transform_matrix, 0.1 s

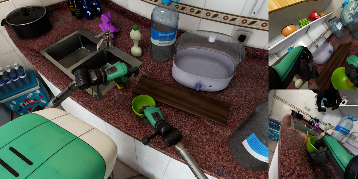R 455 -51 38, 23 49 -84, 67 55 50, 0, tips 16 41 123, 21 58 125, 4 55 124, -12 53 122, -28 60 110. L 519 18 218, 45 -41 -79, -58 54 -61, 16, tips 17 -25 106, 17 -69 108, 6 -43 74, -10 -40 66, -22 -39 60. Camera 56 -203 799, 56 26 -79, 38 -93 -4
right matrix: -0.709 0.665 0.234 0.455 0.678 0.551 0.486 -0.051 0.194 0.503 -0.842 0.038; gripper: 0.000; thumb: 0.016 0.041 0.123; index: 0.021 0.058 0.125; middle: 0.004 0.055 0.124; ring: -0.012 0.053 0.122; little: -0.028 0.060 0.110
left matrix: -0.678 -0.582 0.449 0.519 -0.735 0.541 -0.409 0.018 -0.005 -0.607 -0.794 0.218; gripper: 0.016; thumb: 0.017 -0.025 0.106; index: 0.017 -0.069 0.108; middle: 0.006 -0.043 0.074; ring: -0.010 -0.040 0.066; little: -0.022 -0.039 0.060

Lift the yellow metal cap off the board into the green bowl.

right matrix: -0.708 0.666 0.235 0.455 0.679 0.549 0.487 -0.052 0.196 0.504 -0.841 0.035; thumb: 0.016 0.055 0.117; index: 0.021 0.046 0.121; middle: 0.004 0.054 0.124; little: -0.028 0.059 0.110
left matrix: -0.674 -0.579 0.459 0.520 -0.738 0.535 -0.410 0.022 -0.008 -0.615 -0.788 0.219; ring: -0.010 -0.040 0.065; little: -0.021 -0.039 0.059
